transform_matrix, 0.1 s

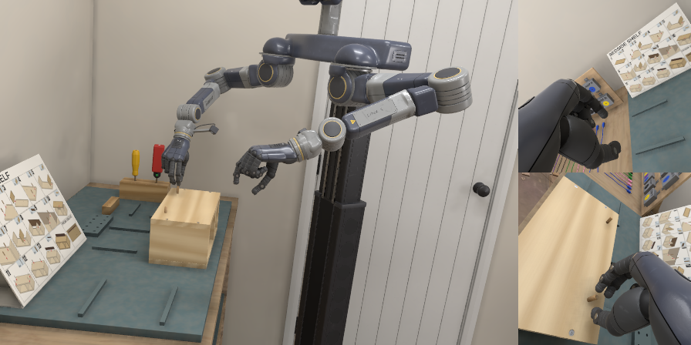R 422 -194 207, -3 -3 -100, 65 76 -4, 20, tips 15 30 124, 23 65 125, 6 65 125, -10 40 66, -21 39 59. L 441 313 345, 40 -14 -91, -86 30 -42, 22, tips 15 -21 124, 15 -73 125, 7 -43 74, -10 -40 66, -21 -39 59. Base. Camera 1006 1330 678, -49 -84 -25, -87 48 10
right matrix: -0.756 0.654 -0.027 0.422 0.654 0.756 -0.031 -0.194 0.000 -0.042 -0.999 0.207; gripper: 0.020; thumb: 0.015 0.030 0.124; index: 0.023 0.065 0.125; middle: 0.006 0.065 0.125; ring: -0.010 0.040 0.066; little: -0.021 0.039 0.059
left matrix: -0.332 -0.856 0.395 0.441 -0.943 0.300 -0.142 0.313 0.003 -0.420 -0.907 0.345; gripper: 0.022; thumb: 0.015 -0.021 0.124; index: 0.015 -0.073 0.125; middle: 0.007 -0.043 0.074; ring: -0.010 -0.040 0.066; little: -0.021 -0.039 0.059
base: 0.000 0.000 0.000

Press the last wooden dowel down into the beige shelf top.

right matrix: -0.756 0.654 -0.007 0.420 0.654 0.756 -0.002 -0.202 0.004 -0.006 -1.000 0.208; index: 0.023 0.064 0.125
left matrix: -0.332 -0.856 0.396 0.441 -0.943 0.300 -0.142 0.313 0.003 -0.420 -0.907 0.346; thumb: 0.015 -0.020 0.124; little: -0.021 -0.039 0.060
